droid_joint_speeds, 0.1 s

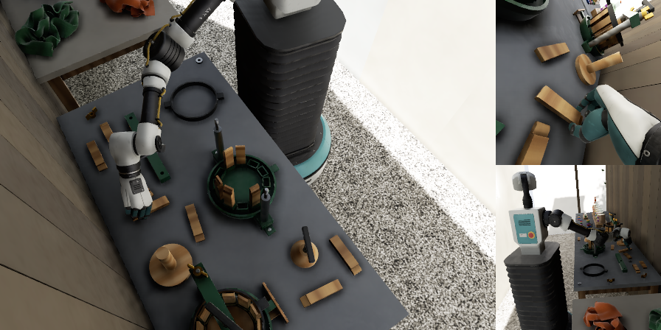R joints 13 58 64 63 -44 -42, 444 -696 33, 6 -35 -93, 99 17 0, 13, tips 15 27 124, 15 67 125, 7 43 72, -10 40 64, -22 39 58. Torso joints 309. Base. Camera 974 -546 1104, -45 17 -87, 37 93 -1

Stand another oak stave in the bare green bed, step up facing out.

[0.32, 0.16, -0.15, 0.54, -0.66, -0.04, 0.90, 0.000, 0.000, 0.000, 0.000, 0.000, 0.000, 0.000, 0.000, 0.000, 0.000, 0.000, 0.000, 0.000, 0.000, 0.000, 0.000, 0.000, 0.000, 0.00]
